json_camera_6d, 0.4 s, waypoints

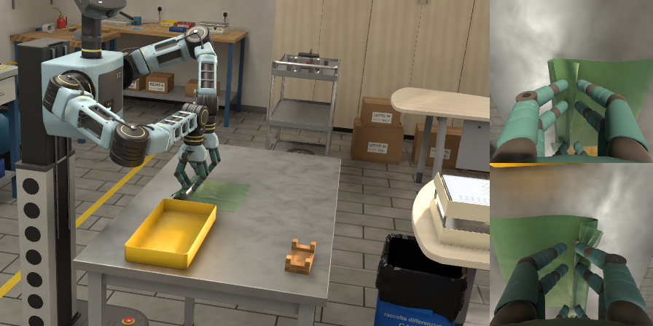R -165 66 1923, -7 95 31, -98 -12 17, 11, tips 19 -14 131, 19 13 131, -19 14 131, -19 -13 131. L -136 23 2058, -7 95 31, 98 13 -17, 11, tips 19 15 130, 19 -13 130, -19 -13 131, -19 13 131. Base. Camera 728, 7 -95 -31
{"right": {"position": [-0.165, 0.066, 1.923], "rotation": [-0.199, 0.296, -0.934, -0.978, -0.125, 0.168], "gripper": 0.011, "thumb": [0.019, -0.014, 0.131], "index": [0.019, 0.013, 0.131], "middle": [-0.019, 0.014, 0.131], "ring": [-0.019, -0.013, 0.131]}, "left": {"position": [-0.136, 0.023, 2.058], "rotation": [0.203, -0.295, 0.934, 0.977, 0.126, -0.173], "gripper": 0.011, "thumb": [0.019, 0.015, 0.130], "index": [0.019, -0.013, 0.130], "middle": [-0.019, -0.013, 0.131], "ring": [-0.019, 0.013, 0.131]}, "base": [0.000, 0.000, 0.000]}

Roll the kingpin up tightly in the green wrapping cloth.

{"right": {"position": [-0.163, 0.061, 1.925], "rotation": [-0.199, 0.295, -0.935, -0.966, 0.104, 0.238], "gripper": 0.018, "thumb": [0.019, -0.017, 0.131], "index": [0.019, 0.017, 0.131], "middle": [-0.019, 0.017, 0.131], "ring": [-0.019, -0.017, 0.131]}, "left": {"position": [-0.136, 0.021, 2.052], "rotation": [0.198, -0.299, 0.933, 0.966, -0.102, -0.238], "gripper": 0.018, "thumb": [0.019, 0.017, 0.131], "index": [0.019, -0.017, 0.131], "middle": [-0.019, -0.018, 0.131], "ring": [-0.019, 0.017, 0.131]}, "base": [0.000, 0.000, 0.000]}
